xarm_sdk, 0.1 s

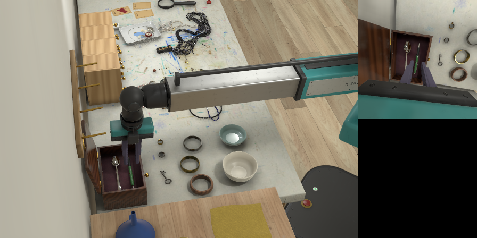R 669 670 123, 5 5 -100, -70 -71 -7, 26. Camera -33 1454 1390, 38 -58 -72, -83 -56 1
arm.set_servo_cartesian([668.9, 669.9, 123.4, -176.2, 0.1, -44.9])
arm.set_gripper_position(172)

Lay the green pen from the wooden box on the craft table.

arm.set_servo_cartesian([670.3, 671.3, 105.3, -176.2, 0.1, -44.9])
